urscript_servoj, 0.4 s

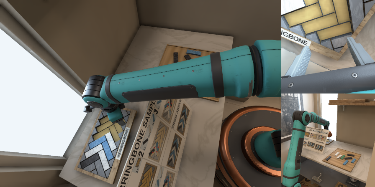R joints -3 20 90 0 69 146, 839 39 77, 0 1 -100, 59 -81 -1, 73. Base. Camera 623 198 649, 22 -43 -88, -97 -21 -14
servoj([-0.0480, 0.3490, 1.5771, 0.0073, 1.2114, 2.5533])
rq_move(85)
set_base([0.000, 0.000, 0.0000])

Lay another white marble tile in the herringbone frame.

servoj([0.1073, 0.2954, 1.6608, -0.0005, 1.1846, 2.5104])
rq_move(104)
set_base([0.000, 0.000, -0.0001])
